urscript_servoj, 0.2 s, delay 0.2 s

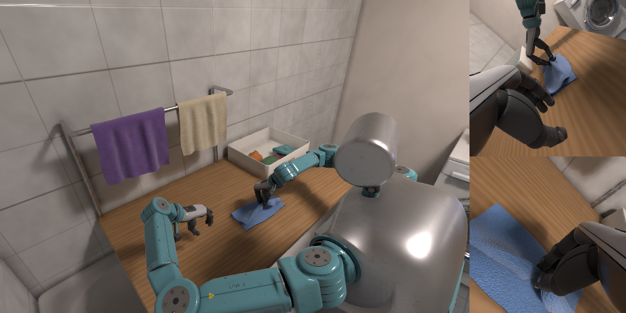R joints 93 22 -84 113 48 -95 87, 513 -36 49, -6 0 -100, 100 0 -6, 3, tips 14 34 125, 21 51 126, 4 51 126. L joints 85 60 -65 85 126 -77 -69, 530 267 103, 1 -23 -97, -3 97 -23, 36, tips 15 -21 124, 21 -72 125, 4 -72 125. Torso joints 184. Base. Camera 4 574 762, 64 -57 -51, -67 -74 -1
servoj([1.6225, 0.3858, -1.4668, 1.9723, 0.8318, -1.6537, 1.5181]) # right
rq_move(248) # right
set_thumb([0.014, 0.034, 0.125]) # right
set_index([0.021, 0.051, 0.126]) # right
set_middle([0.004, 0.051, 0.126]) # right
servoj([1.4869, 1.0537, -1.1299, 1.4819, 2.2004, -1.3512, -1.2000]) # left
rq_move(159) # left
set_thumb([0.015, -0.021, 0.124]) # left
set_index([0.021, -0.072, 0.125]) # left
set_middle([0.004, -0.072, 0.125]) # left
set_torso([0.184])
set_base([0.000, 0.000, 0.0000])

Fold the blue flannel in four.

servoj([1.6586, 0.3659, -1.3984, 1.8567, 0.9706, -1.6554, 1.4155]) # right
rq_move(255) # right
set_thumb([0.016, 0.044, 0.122]) # right
set_index([0.020, 0.044, 0.123]) # right
set_middle([0.004, 0.048, 0.124]) # right
rq_move(158) # left
set_thumb([0.015, -0.020, 0.124]) # left
set_index([0.021, -0.073, 0.125]) # left
